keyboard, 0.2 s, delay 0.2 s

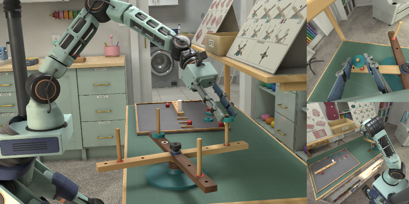R 203 283 1055, 41 64 -65, -84 0 -54, 39. Base. Camera 1204, -1 22 97, 100 4 0

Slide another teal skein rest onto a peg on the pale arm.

> a1 f23 x11
